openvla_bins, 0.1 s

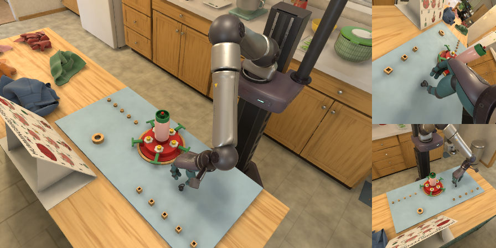R -11 192 884, -9 70 71, -81 -47 36, 27, tips 15 26 125, 24 68 125, 6 68 125, -10 40 66, -22 39 60. Base. Camera 843, 9 -70 -71

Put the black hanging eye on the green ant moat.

128 129 129 128 128 128 71 128 128 128 128 128 128 128 128 128 128 128 128 128 128 128 128 128 128
